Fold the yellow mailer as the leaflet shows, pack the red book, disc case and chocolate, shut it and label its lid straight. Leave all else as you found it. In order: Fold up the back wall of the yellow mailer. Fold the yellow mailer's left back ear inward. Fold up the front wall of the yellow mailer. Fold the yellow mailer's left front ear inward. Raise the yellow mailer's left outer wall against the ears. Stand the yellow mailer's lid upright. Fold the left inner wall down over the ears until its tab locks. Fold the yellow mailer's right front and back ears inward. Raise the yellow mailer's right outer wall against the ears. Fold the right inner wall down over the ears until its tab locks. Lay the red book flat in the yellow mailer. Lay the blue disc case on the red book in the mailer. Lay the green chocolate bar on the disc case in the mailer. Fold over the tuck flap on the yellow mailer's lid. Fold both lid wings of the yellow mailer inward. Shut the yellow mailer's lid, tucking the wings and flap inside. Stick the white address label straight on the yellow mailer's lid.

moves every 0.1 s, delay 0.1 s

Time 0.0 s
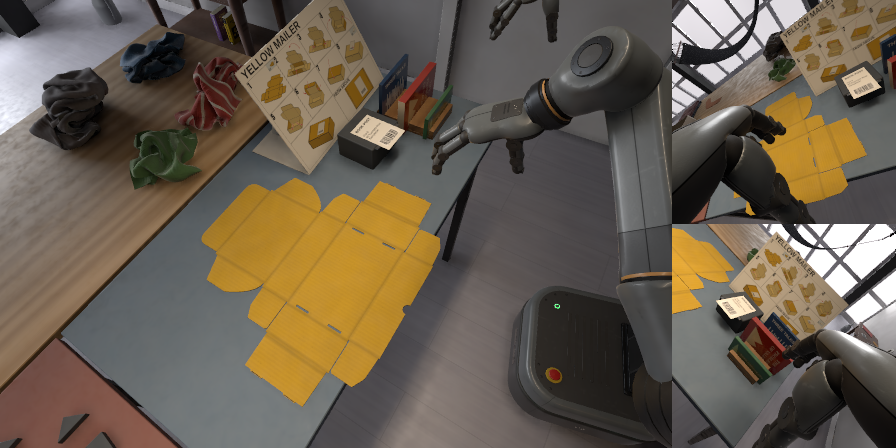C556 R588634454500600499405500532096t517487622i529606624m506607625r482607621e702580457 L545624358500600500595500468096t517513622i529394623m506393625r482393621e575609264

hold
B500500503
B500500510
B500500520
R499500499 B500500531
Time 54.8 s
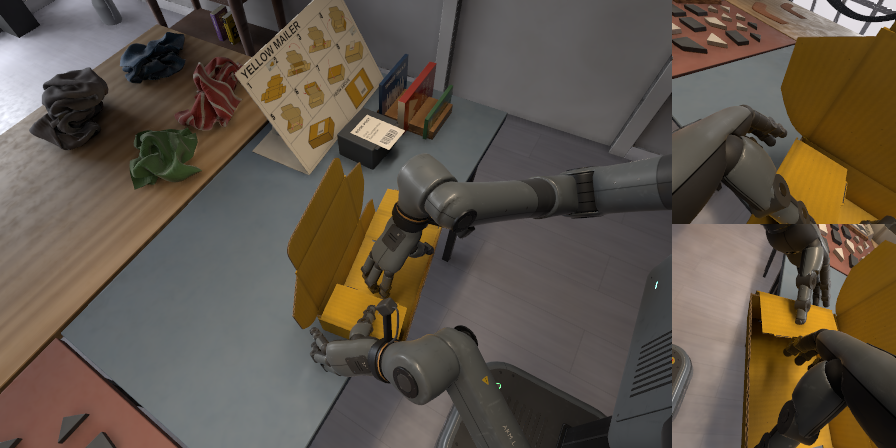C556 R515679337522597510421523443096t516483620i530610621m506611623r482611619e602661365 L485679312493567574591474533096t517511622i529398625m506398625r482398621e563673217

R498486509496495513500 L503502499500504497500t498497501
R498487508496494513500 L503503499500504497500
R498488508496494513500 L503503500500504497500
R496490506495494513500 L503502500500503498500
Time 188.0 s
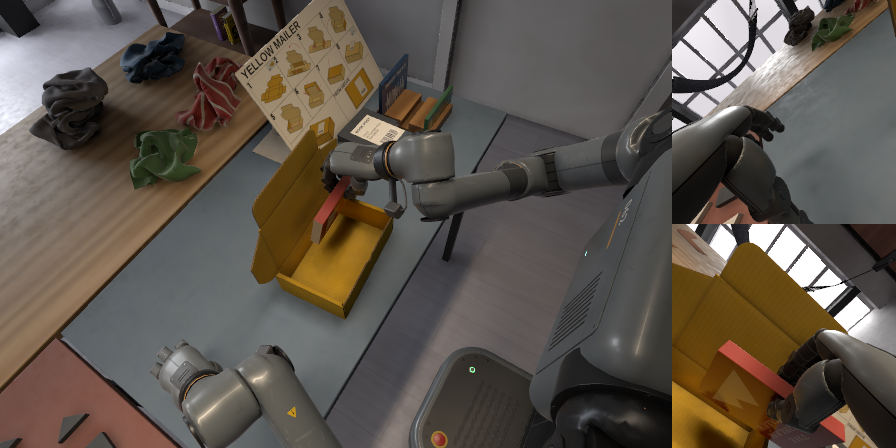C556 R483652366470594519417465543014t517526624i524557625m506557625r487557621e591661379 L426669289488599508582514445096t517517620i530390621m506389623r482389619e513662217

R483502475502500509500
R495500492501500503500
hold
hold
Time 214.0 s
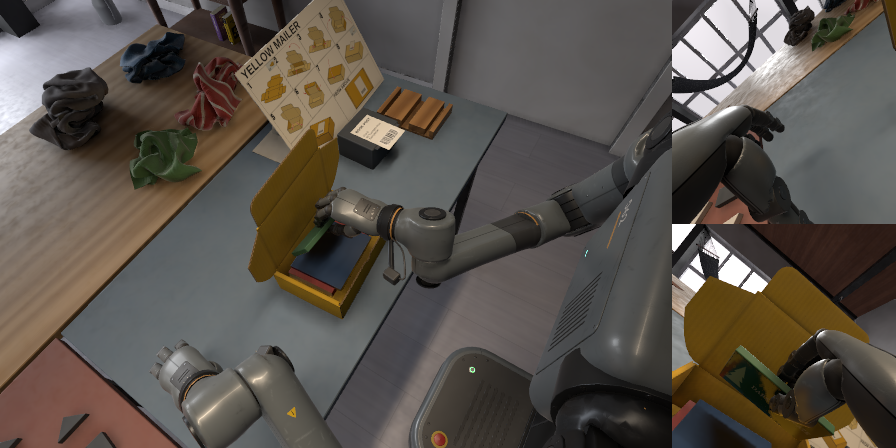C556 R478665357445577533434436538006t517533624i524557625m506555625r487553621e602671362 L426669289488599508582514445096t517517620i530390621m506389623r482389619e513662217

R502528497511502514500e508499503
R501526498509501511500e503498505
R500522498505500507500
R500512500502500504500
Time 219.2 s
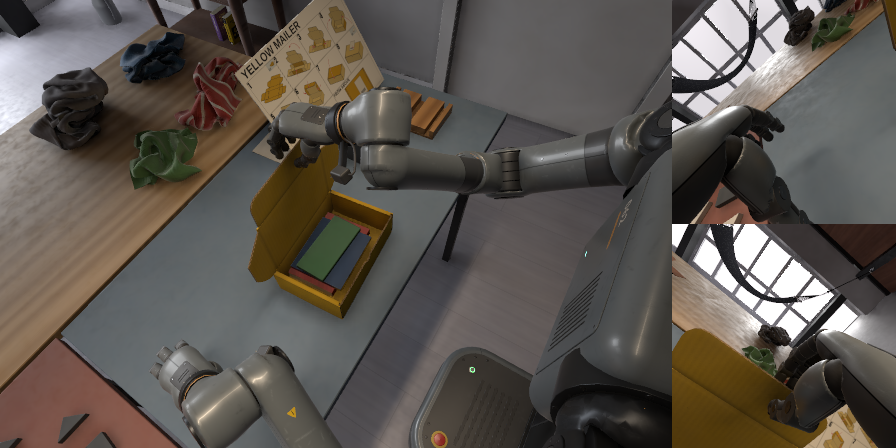C556 R466629371465592520420460545018t517529623i525562625m506564624r486562621e566654374 L426669289488599508582514445096t517517620i530390621m506389623r482389619e513662217

Rt500504500i500495500m500496500r500495500
R502500499501499501500t500504500i500495500m500496500r500495500
R506501496503500505500t500504500i500495500m500496500r500495500
R511503493506500510500t500504500i499495500m500496500r500495500
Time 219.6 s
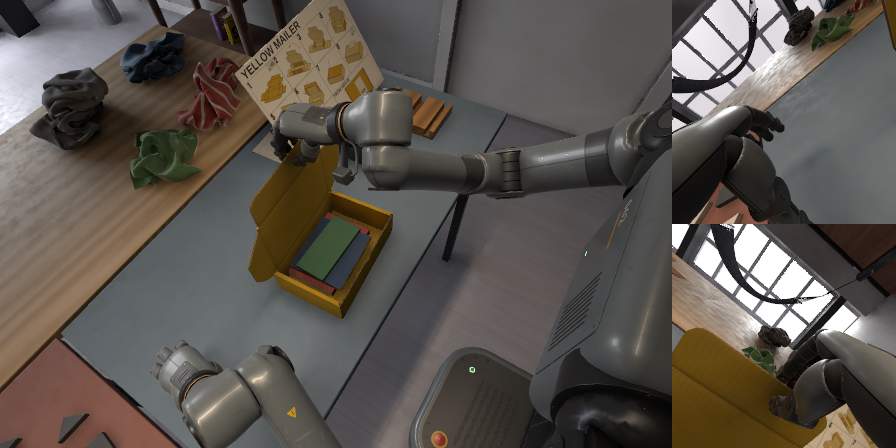C556 R466629371464591520421458545008t517533623i524556625m506559624r487556621e567654374 L426669289488599508582514445096t517517620i530390621m506389623r482389619e513662217

R514504492508500513500t500504500i500496500m500495500r500499500
R515506492508500513500t500499500m500495500
R513509493507500513500t500501500m500498500r500498499
R511512494507500513500t500504499i500495498m500501500e534511501
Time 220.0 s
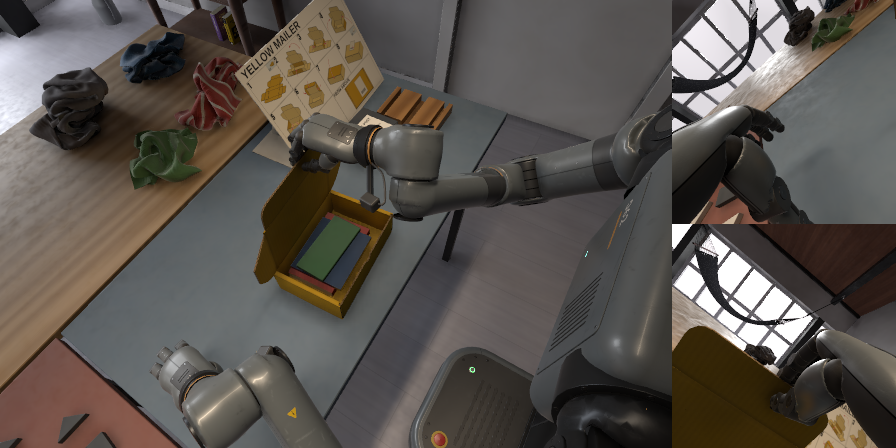C556 R472630367447579530431439539003t517534624i524554626m506554625r487555621e578660374 L427669289488599508582514445096t517517620i530390621m506389623r482389619e513662217

R510514494508500512500t501510497i499493497m500501499
R510515495508500512500t501512497i499491497m500499499
R508518496507500513500t501510497r500497499
R505521497507500513500t501508498m500498499
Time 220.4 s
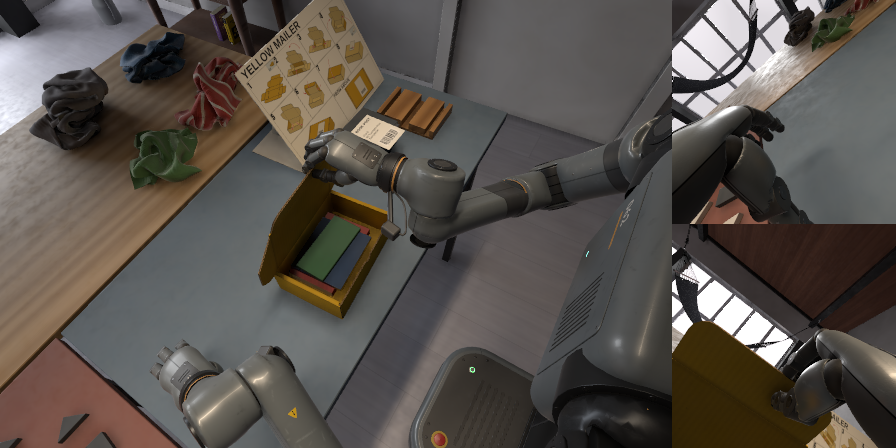C556 R476633365435566537443425532001t517537623i524554625m506555624r487555622e592664374 L427669289488599508582514445096t517517620i530390621m506389623r482389619e513662217

R503523499507500512500t501506498r500496498
R500524500507500511500
R499525501508500512500
R498524502507500512500
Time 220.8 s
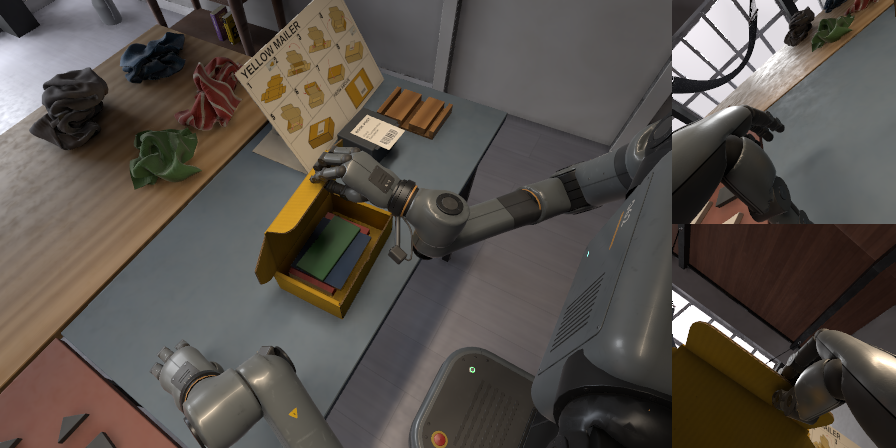C556 R479639364422544544462410522000t517539622i524555626m506555624r487555621e603666372 L427669289488599508582514445096t517517620i530390621m506389623r482389619e513662217

R497523502507500512500
R496520502507500511500
R497514502504499506500m500497499r500499499
R497510502
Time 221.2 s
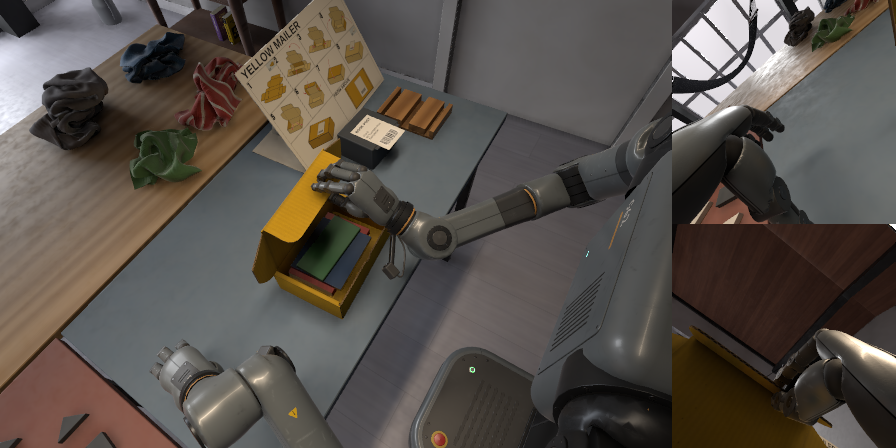C556 R478645364416524548479403512002t517537623i524555626m506556624r487554621e605665375 L427669289488599508582514445096t517517620i530390621m506389623r482389619e513662217

hold
R497506502
Rt501505499i499492497r500499500 Lt500498501i500502501m500503501r500502501
R498502501t500502499i500497499m500499499 Lt500493503i499507503m500509502r501508502
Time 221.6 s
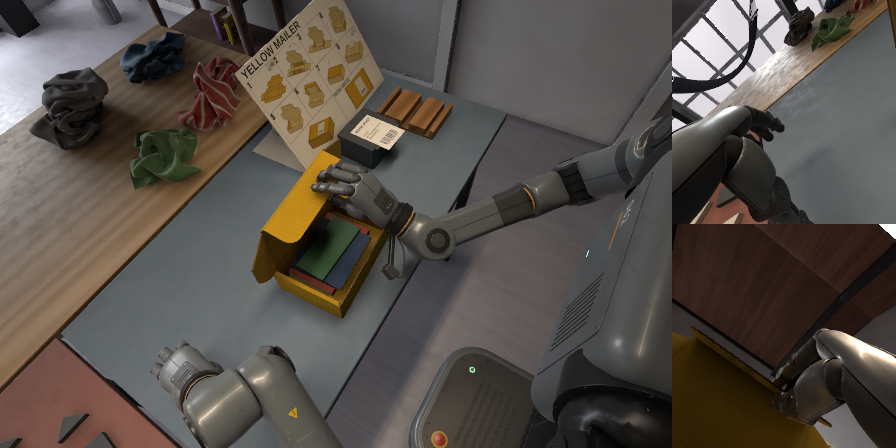C556 R478645364415523548480403511002t517537623i524556626m506557625r487555621e605664376 L427669289488599508582514445096t517517620i530390621m506389623r482389619e513662217

R499498500t500499500i500501500m500501500r500501500 Lt500490504i499511504m500512502r501511502
R502494499t500499500i500501500m500502500r500501500 Lt500491503i499510503m500511501r501510501
R506490497t500498500i500502500m500502500r500502500 Lt500492501i499508501m500511500r501511500
R516491491500500500500t500497500i500502500m500503500r500502500 Li499509500m500512500r501512500
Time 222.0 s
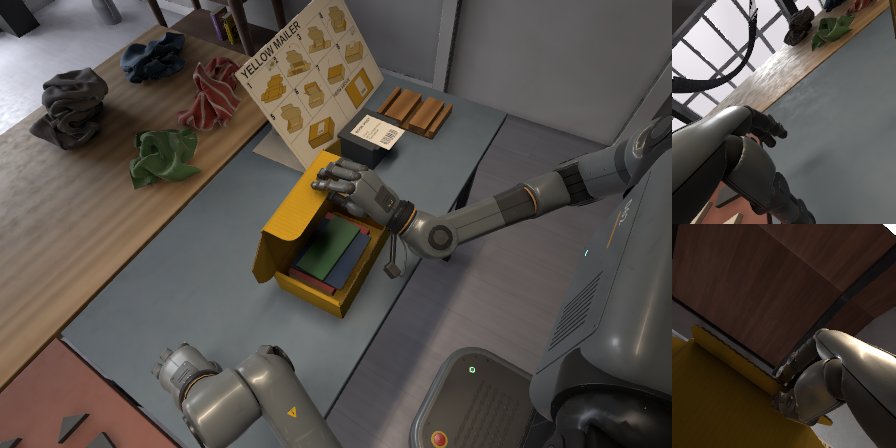C556 R479643363415524547479403512005t517537623i524558626m506558625r487557621e606665375 L426669289488599508582514445089t517507623i528401625m506402625r483401621e513662217

R524494487499501500500t500493500i501506499m500505500r500505500 Lt500495500i499511500m500512500r501512500
R521505495493504497500t500488501i501514498m500510500r499511500e516504490 Lt500492500i499511500m500512500r501513500
R515514506487506495500t500487501m500511500r498517499 L501499501501500500500t500487500i499512500m500512500r501512500
R510514515485506493500t500491500m500509499r499514498 L503496505504498497500t500487500i499511500m500512500r501512500
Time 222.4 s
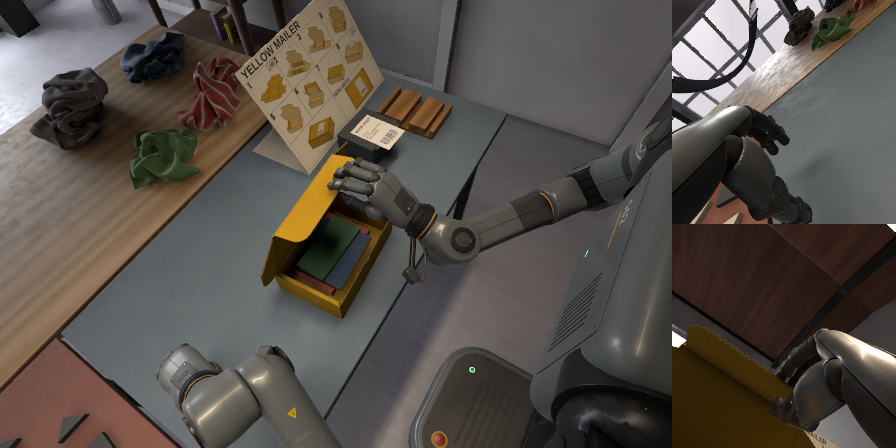C556 R488643361418531548476405519023t517528623i525567625m506567625r486566622e612666373 L427669289488599508582514445067t517499624i527414625m506417625r484417621e513662217

R507508521486505492500t500496500i500503500m500505499r499509498 L505492509508497494500t500488500i499512500m500505500r500505500
R506504526487505493500r500501500 L507487512512495492500t500488500i500505500m500505500r500505500
R505501527489504493500i500499500r500496501 L509486515514494490500t500490500i500505500m500503500r500503500
R504499527489503493500m500498500 L509485516514495490500i500505499m500504499
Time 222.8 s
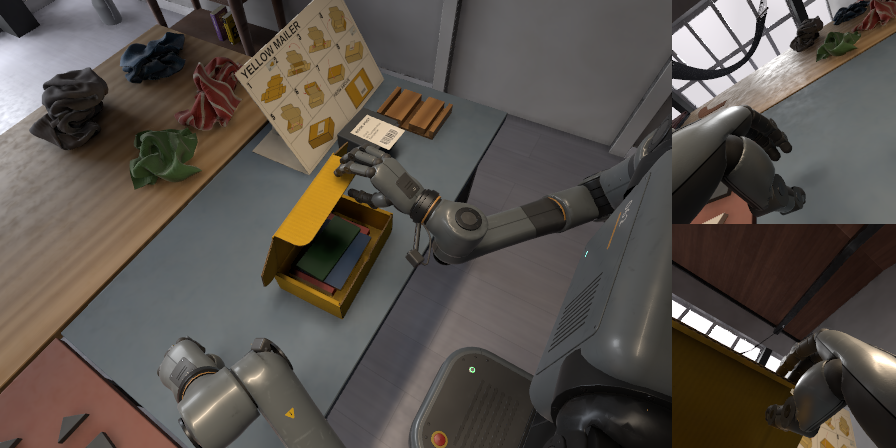C556 R491647370426549546468414540037t517521624i526573625m506576624r485577620e616668367 L429665294497598522587514452041t517483624i526425625m506426625r485425621e513663220

R503499528489503493500m500496500 L509485515515495490500t500501500i500502500m500502500
R503499528489503492500i500498500m500495500r500498500 L510486515515494490500t500499500i500502500
R504499528489503492500r500499500e494498506 L509487516515494490500t501488498i499507499m500503500
R504499528489503493500m500499500e493497508 L509486516515494490500t500498500i500499500m500499500
